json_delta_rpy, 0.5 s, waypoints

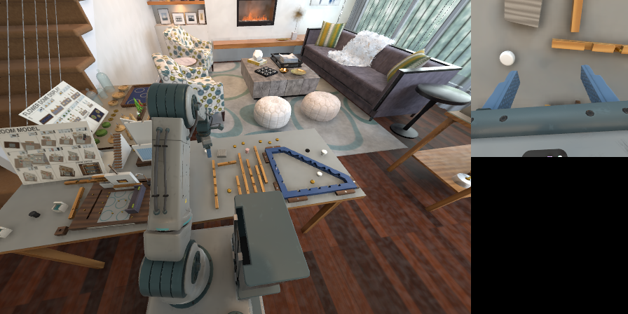R -5 -555 105, 0 0 -100, -20 98 0, 82. Base. Head -97 49. Camera -86 72 740, -8 -66 -75, -99 12 0

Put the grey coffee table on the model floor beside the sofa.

{"arm": {"position": {"x": -77.3, "y": -49.9, "z": -38.3}, "rotation": {"roll": -0.2, "pitch": 0.0, "yaw": -16.8}}, "base": {"forward": -0.1, "left": 0.0, "turn_left": 0.0}, "head": {"pan": 0.1, "tilt": 0.0}}
